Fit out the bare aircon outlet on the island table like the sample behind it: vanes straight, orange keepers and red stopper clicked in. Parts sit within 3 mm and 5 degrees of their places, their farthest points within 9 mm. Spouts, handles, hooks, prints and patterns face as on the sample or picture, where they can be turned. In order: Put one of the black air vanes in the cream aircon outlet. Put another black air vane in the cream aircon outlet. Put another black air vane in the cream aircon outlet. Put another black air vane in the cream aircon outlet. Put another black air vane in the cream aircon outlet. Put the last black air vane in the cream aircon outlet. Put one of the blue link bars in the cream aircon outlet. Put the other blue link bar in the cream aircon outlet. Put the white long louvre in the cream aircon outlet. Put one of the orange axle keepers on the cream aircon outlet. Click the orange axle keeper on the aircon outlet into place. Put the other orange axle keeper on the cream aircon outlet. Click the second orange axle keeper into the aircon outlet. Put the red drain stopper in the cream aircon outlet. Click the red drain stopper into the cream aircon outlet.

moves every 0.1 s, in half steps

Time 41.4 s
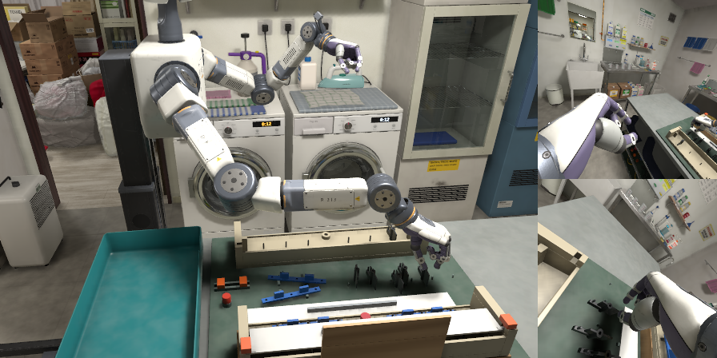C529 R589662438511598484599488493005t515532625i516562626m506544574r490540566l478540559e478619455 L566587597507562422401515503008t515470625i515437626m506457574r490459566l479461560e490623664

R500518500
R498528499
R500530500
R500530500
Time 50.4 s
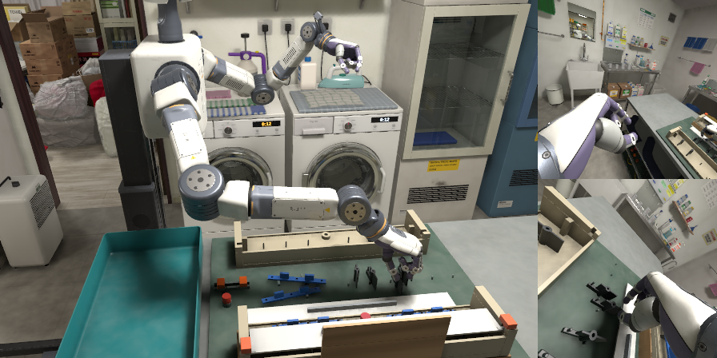C529 R571665432512598485599488500006t515532624i515562626m507544574r490540566l479539560e460615444 L566587597507562422401515503008t515470625i515437626m506457574r490459566l479461560e490623664

R498528499
R500524500
R502516501
hold
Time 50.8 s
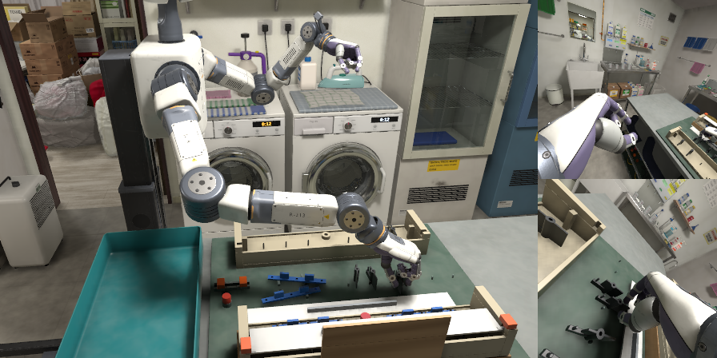C529 R571669432512598485599488500006t515532624i515562626m507544574r490540566l479539560e460617445 L566587597507562422401515503008t515470625i515437626m506457574r490459566l479461560e490623664

hold
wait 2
Rt500505500i500495500
hold
Rt500505500i500494500
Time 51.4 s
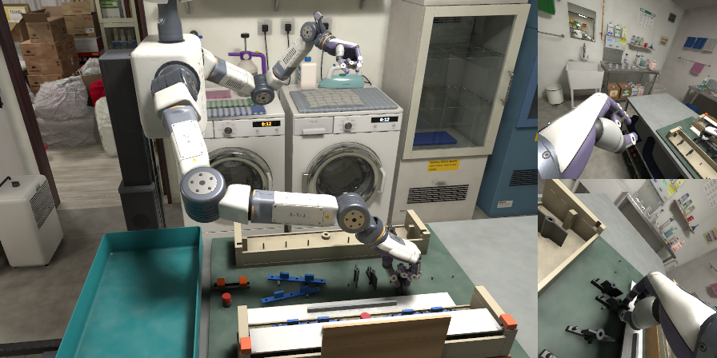C529 R571669432512598484599488500000t515536624i516558626m507544574r490540566l479539560e460617445 L566587597507562422401515503008t515470625i515437626m506457574r490459566l479461560e490623664

Rt500504500i501494500
Rt500504500i501494500
Rt500504500i501495499
R500496500t500502499
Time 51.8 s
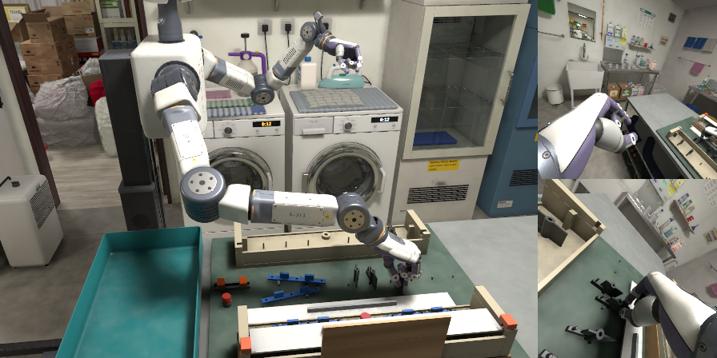C529 R571669432512598484599488500000t515539625i517553626m507544574r490540566l479539560e460617445 L566587597507562422401515503008t515470625i515437626m506457574r490459566l479461560e490623664

R500488500t501506498i501493498m500500498r500500499l500500499
R500472500t501507497i501492497m500500497r500500497l500500497
R500452500t501508497i501491497m500500497l501500497
R496436507m500500497r500500497
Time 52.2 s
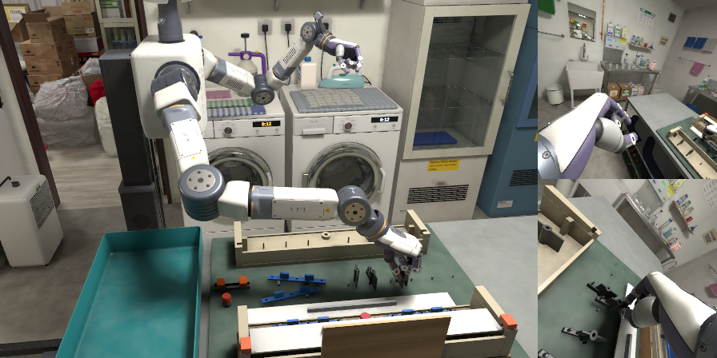C529 R571665432512598484599488500000t515539624i516552626m507544572r490540563l479539557e460615444 L566587597507562422401515503008t515470625i515437626m506457574r490459566l479461560e490623664

R488426517t501508498m500500497r500500497l501500497
R478436539m500500497
R464454564m500500497r500500497l500500498
R453478586499498502500
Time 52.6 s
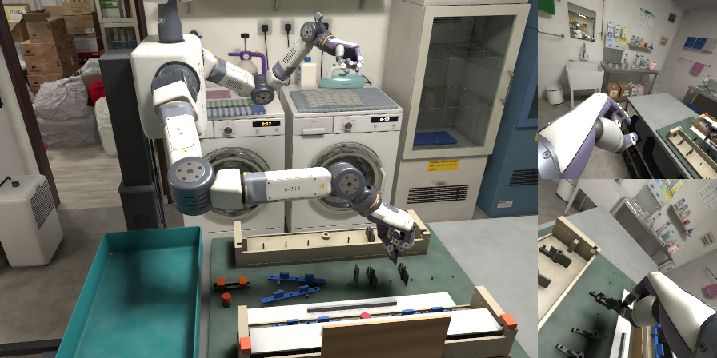C529 R568653439512598484599488500000t515539624i516552626m507544568r491540560l479539555e456608440 L566587597507562422401515503008t515470625i515437626m506457574r490459566l479461560e490623664

R446492596m500500497r499501498l500501498
R445500598500496500500
R442500600e473466486
R446500596r500502499l500501499
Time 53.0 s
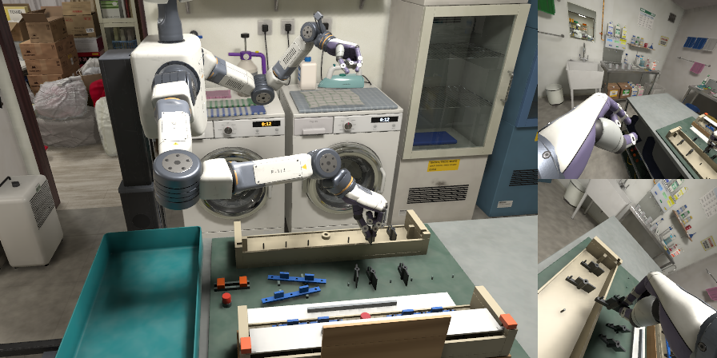C529 R556652459513598484599487502000t515539624i516552626m507544565r490540558l479540553e449603437 L566587597507562422401515503008t515470625i515437626m506457574r490459566l479461560e490623664

R450500587502498501500
R462514570
R473530546
R486540525
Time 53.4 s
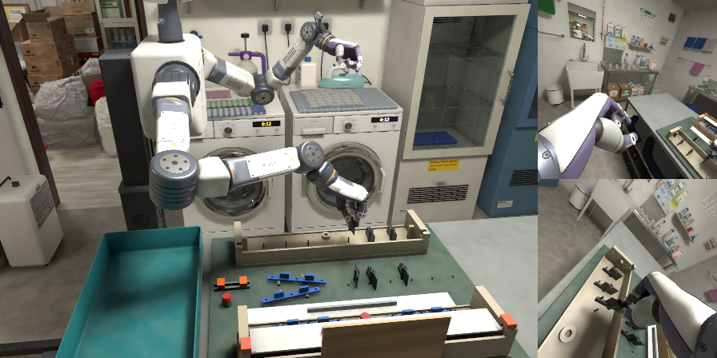C529 R549655471513598484599488502000t515539624i516552626m507544565r490542557l479541552e447603436 L566587597507562422401515503008t515470625i515437626m506457574r490459566l479461560e490623664

R495536509
R499524502
hold
R500504500
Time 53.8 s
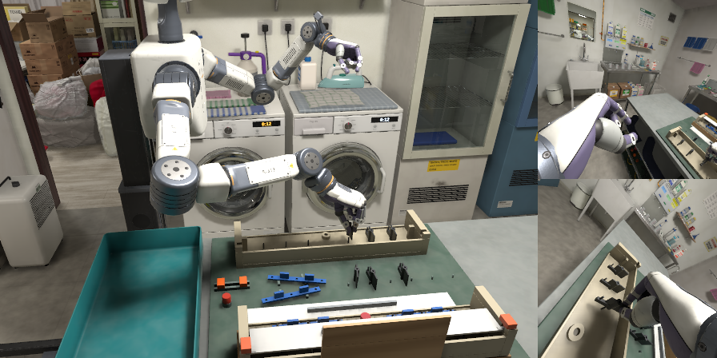C529 R549659472512598485599488502000t515539624i516552626m507544565r490542557l479541552e446606437 L566587597507562422401515503008t515470625i515437626m506457574r490459566l479461560e490623664

hold
hold
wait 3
R500502500502502501500
R502506501504502501500
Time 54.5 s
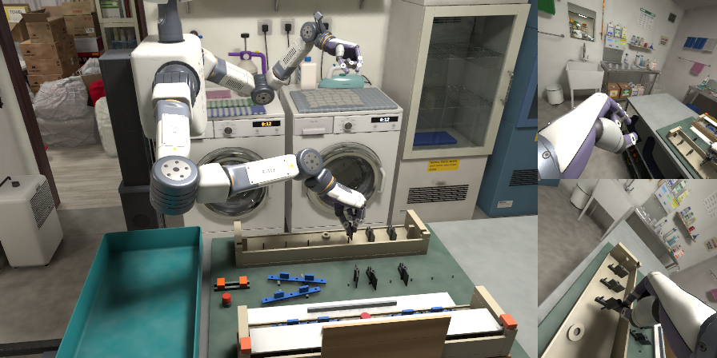C529 R549659472512598485599488502000t515539624i516552626m507544565r490542557l479541552e446606437 L566587597507562422401515503008t515470625i515437626m506457574r490459566l479461560e490623664

R502508501506504500500
R502508499506504500500
R501508498
R500508500
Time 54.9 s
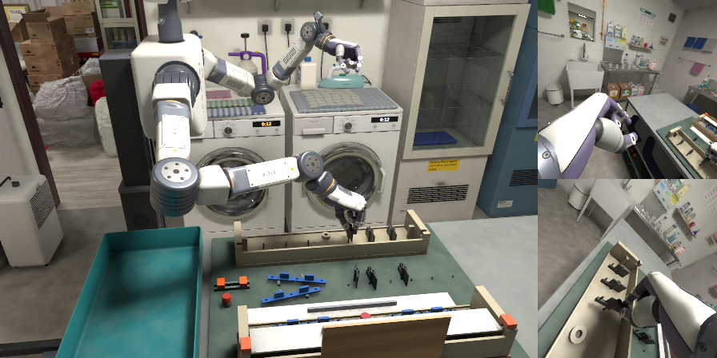C529 R549661472512599488599488499000t515539624i516552626m507544565r490542557l479541552e446608438 L566587597507562422401515503008t515470625i515437626m506457574r490459566l479461560e490623664

R500510500
R500512500
R500516500
R500520500
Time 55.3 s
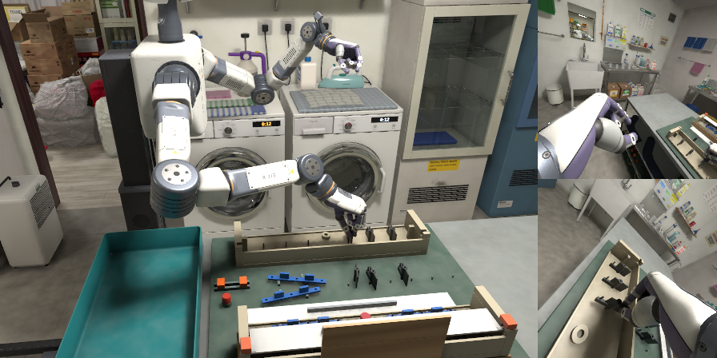C529 R549663472512599488599488499000t515539624i516552626m507544565r490542557l479541552e446609438 L566587597507562422401515503008t515470625i515437626m506457574r490459566l479461560e490623664

R500520500
R500516500
R500510500
R500506500
